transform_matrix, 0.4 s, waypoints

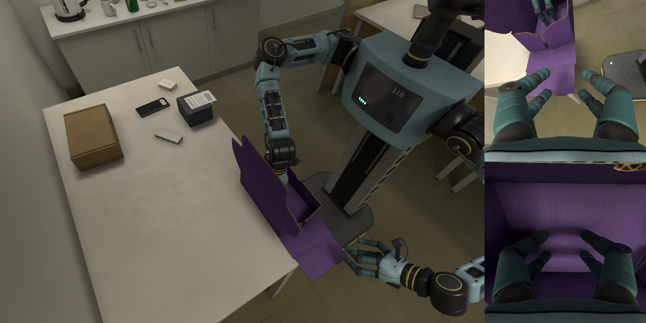R 467 -29 817, 0 0 -100, 1 100 0, 45, tips 19 -31 131, 19 30 131, -19 32 131, -19 -31 131. L 402 279 865, 16 -81 -57, -95 2 -30, 44, tips 18 30 131, 19 -30 131, -19 -30 131, -19 30 131. Base. Camera 826 298 1618, -34 -49 -80, -84 54 3
right matrix: -1.000 0.007 0.002 0.467 0.007 1.000 0.003 -0.029 -0.002 0.003 -1.000 0.817; gripper: 0.045; thumb: 0.019 -0.031 0.131; index: 0.019 0.030 0.131; middle: -0.019 0.032 0.131; ring: -0.019 -0.031 0.131
left matrix: -0.258 -0.953 0.160 0.402 -0.589 0.024 -0.808 0.279 0.766 -0.303 -0.567 0.865; gripper: 0.044; thumb: 0.018 0.030 0.131; index: 0.019 -0.030 0.131; middle: -0.019 -0.030 0.131; ring: -0.019 0.030 0.131
base: 0.000 0.000 0.000

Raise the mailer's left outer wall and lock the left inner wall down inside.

right matrix: -1.000 0.010 -0.003 0.466 0.010 1.000 -0.013 -0.030 0.003 -0.013 -1.000 0.802; gripper: 0.050; thumb: 0.018 -0.029 0.131; index: 0.019 0.034 0.132; middle: -0.019 0.031 0.132
left matrix: 0.153 -0.964 0.216 0.374 -0.535 -0.265 -0.802 0.307 0.831 0.007 -0.556 0.836; ring: -0.019 0.031 0.131
